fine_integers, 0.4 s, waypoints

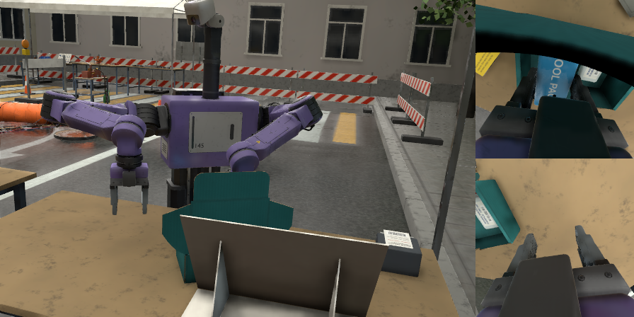R 450 -343 957, 0 0 -100, -15 -99 0, 67. L 509 -48 892, 0 0 -100, -9 -100 0, 58. Base. Camera 1536 -476 1388, -90 36 -25, 36 93 6
44995,-34347,95662,-31326,2324,57,6663,50887,-4838,89222,31363,-1453,-26,5762,0,0,0

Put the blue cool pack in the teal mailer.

44989,-34289,95683,-31312,2327,84,6663,51519,-4867,80822,31365,-1363,-7,5188,25,1,2
